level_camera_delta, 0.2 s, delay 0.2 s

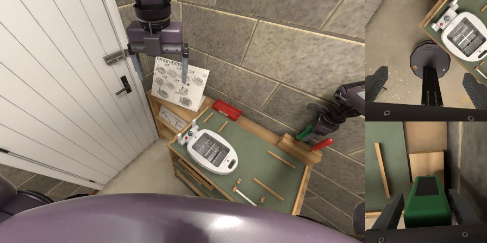R 645 573 332, 0 100 0, 65 0 76, 65. L -57 214 312, 0 100 0, 100 0 -9, 110. Base. Head 5 54. Camera 740, 0 81 58, 100 0 0

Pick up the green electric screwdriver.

R500500501500500500460 L500500500500500500500 B500500500
